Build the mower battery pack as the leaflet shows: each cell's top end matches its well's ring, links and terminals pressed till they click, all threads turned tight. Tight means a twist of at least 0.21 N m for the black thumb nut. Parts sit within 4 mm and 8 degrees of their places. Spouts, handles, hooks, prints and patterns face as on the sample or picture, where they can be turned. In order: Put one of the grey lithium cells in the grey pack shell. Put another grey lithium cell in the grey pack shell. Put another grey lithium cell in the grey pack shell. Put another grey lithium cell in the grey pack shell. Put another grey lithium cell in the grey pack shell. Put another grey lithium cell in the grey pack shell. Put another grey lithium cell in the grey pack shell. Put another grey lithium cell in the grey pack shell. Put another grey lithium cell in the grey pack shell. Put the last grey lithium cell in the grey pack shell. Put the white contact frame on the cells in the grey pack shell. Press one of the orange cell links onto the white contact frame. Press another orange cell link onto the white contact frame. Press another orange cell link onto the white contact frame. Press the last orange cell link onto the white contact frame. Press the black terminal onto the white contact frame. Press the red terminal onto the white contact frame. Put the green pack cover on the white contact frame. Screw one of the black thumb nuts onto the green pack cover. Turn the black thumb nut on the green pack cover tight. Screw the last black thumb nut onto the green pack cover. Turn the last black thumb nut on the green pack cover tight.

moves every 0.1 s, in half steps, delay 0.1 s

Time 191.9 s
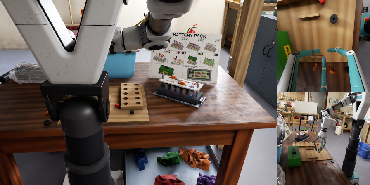C528 R423629480501599513450512414033t500477699i520512699m481511699e514545449

R358524458479462499500i501501501
R373524463482464499500
R405526472487476499500
R439528481
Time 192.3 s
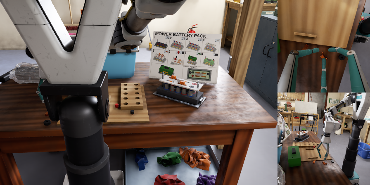C528 R401634473500600502469502405039t500474700i522513700m478513700e489544446

R469520489
hold
hold
hold
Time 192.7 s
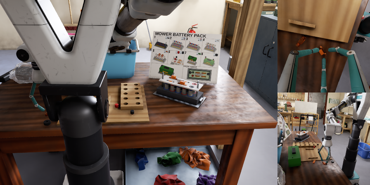C528 R395637472500600499472499404039t500474700i522513700m478513700e480544442

R501498498
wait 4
R501500498
hold
hold
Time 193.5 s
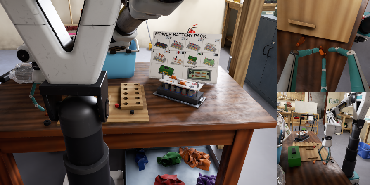C528 R395637472500600500472500404039t500474700i522513700m478513700e480544442

R502510501502498501500
R501520503
R502530501
R500530500
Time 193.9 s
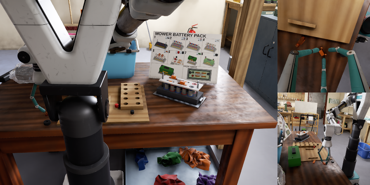C528 R396639472500600500473500404039t500474700i522513700m478513700e480545442

R499522497
R499512497
hold
hold
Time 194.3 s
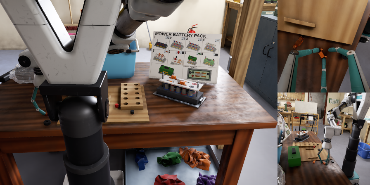C528 R396643472500600500473500404039t500474700i522513700m478513700e479546440

hold
R500498500
R500496500
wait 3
Rt500508500i499499500m507496500
hold
hold
Rt500503500m503498500
